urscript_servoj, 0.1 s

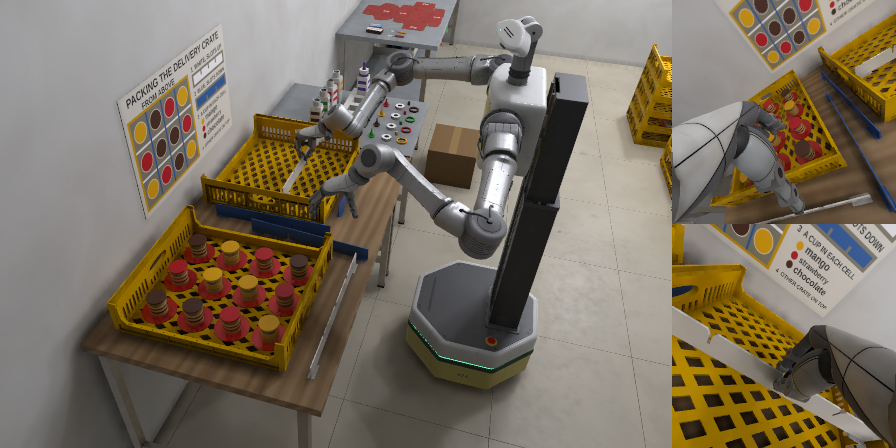R joints 82 24 -95 81 39 -62 98, 770 42 878, 12 2 -99, 99 -3 12, 0, tips 17 43 134, 26 56 136, 6 58 135, -11 46 60. L joints -6 80 16 128 62 -77 44, 506 523 1030, 0 0 -100, -99 -17 0, 104, tips 9 10 133, 25 -112 135, 6 -113 135, -11 -113 131. Torso joints 704. Base. Camera 162 1768 2032, 20 -75 -63, -96 -28 2
servoj([1.4258, 0.4155, -1.6560, 1.4070, 0.6728, -1.0893, 1.7118]) # right
rq_move(255) # right
set_thumb([0.017, 0.043, 0.134]) # right
set_index([0.026, 0.056, 0.136]) # right
set_middle([0.006, 0.058, 0.135]) # right
set_ring([-0.011, 0.046, 0.060]) # right
servoj([-0.0991, 1.3904, 0.2709, 2.2329, 1.0853, -1.3434, 0.7617]) # left
rq_move(0) # left
set_thumb([0.009, 0.010, 0.133]) # left
set_index([0.025, -0.112, 0.135]) # left
set_middle([0.006, -0.113, 0.135]) # left
set_ring([-0.011, -0.113, 0.131]) # left
set_torso([0.704])
set_base([0.000, 0.000, 0.0000])

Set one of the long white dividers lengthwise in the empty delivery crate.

servoj([1.3642, 0.3817, -1.6707, 1.3486, 0.6080, -1.0546, 1.7313]) # right
set_thumb([0.017, 0.059, 0.128]) # right
set_index([0.023, 0.047, 0.132]) # right
set_middle([0.006, 0.052, 0.132]) # right
set_ring([-0.011, 0.045, 0.061]) # right
servoj([-0.0997, 1.3906, 0.2724, 2.2333, 1.0861, -1.3439, 0.7616]) # left
